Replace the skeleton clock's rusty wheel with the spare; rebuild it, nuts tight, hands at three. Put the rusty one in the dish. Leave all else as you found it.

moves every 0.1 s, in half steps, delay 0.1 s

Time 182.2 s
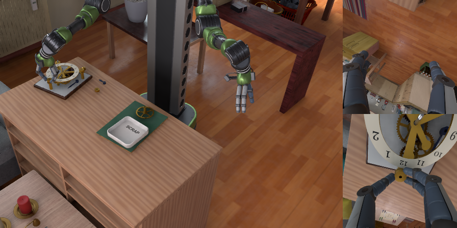C542 R362798639501600501600499496015t500483645i512515646m488515646e419728712 L591754550515588455549533581126t500575645i512426647m488426647e554718644

R500498502498372501500t500515494i500490496
R500498500498388501500t500510497i500493498m500493498
R500498502498430501500t500502499i500498499m500498499
R500498502498482501500t500499500i500501500m500501500
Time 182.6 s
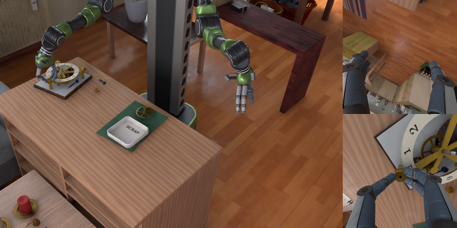C542 R362798639500600501576499565015t500483645i512516646m488515646e421733722 L591754550515588455549533581126t500575645i512426647m488426647e554718644

R500498502498542500500t500498500i500502500m500502500
R499498504498588500500t500497500i500503500m500503500
R499498504498616500500t500495500i500506500m500505500
R499498504500628502500t500494500i500507500m500505500
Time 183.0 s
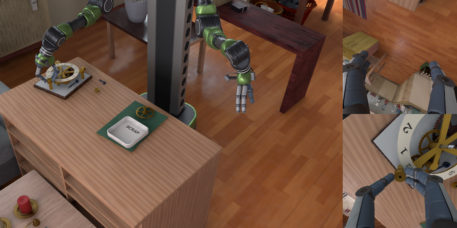C542 R362798639501600500591499542021t500479645i512518646m488518646e421733722 L591755550515588455549533581126t500575645i512426647m488426647e554718644

R498498501500632502500t500495500i500505500m500504500
R498498501500634502500t500503501i500496501m500497501
R499498504500634502500t500504501i500496501
R499496504502626500500t500504500i500495500
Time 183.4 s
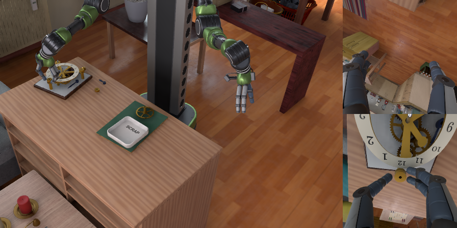C542 R362798639500600499596499472030t500475645i512523646m488522646e418727711 L591755550515588455549533581126t500575645i512426647m488426647e554718644

R499496504502586500500t500505500i500496500m500496500
R499496504502534500500t500505499i500495499m500496499
R501498504500466498500t500503500i500498500m500498500
R500498502500412498500t500504499i500496499m500496499
